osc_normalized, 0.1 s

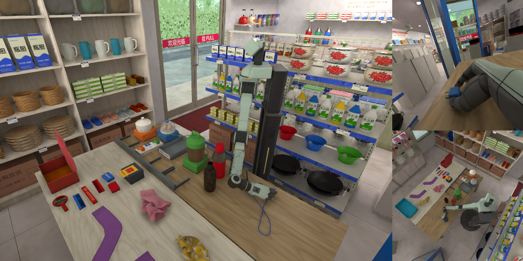R -64 587 24, -70 -45 -56, -65 72 23, 15, tips 19 30 149, 22 76 150, 8 52 81, -13 49 73. Base. Camera 293 1626 1043, 10 -86 -49, -99 -11 -1

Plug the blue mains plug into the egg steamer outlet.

[0.000, 0.000, 0.000, 0.000, 0.000, 0.000, 0.99, 0.000, 0.000, 0.000, 0.000, 0.000, 0.000, 0.000, 0.000, 0.000, 0.000, 0.000, 0.000, 0.000, 0.000, 0.000]
